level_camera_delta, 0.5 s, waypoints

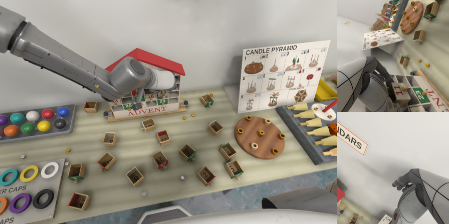R 223 79 499, 0 100 0, -18 0 98, 104, tips 9 -10 133, 25 112 135, 7 113 135, -11 113 131. L -21 472 468, -11 82 56, -98 0 -19, 30, tips 13 -18 134, 16 -80 135, 7 -48 67, -11 -46 60. Base. Camera 660, 0 80 60, 100 0 0

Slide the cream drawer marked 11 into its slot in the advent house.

R500500500500500500500 L502500491500500500504t499503500i500494500m500501510r500502508 B500500500
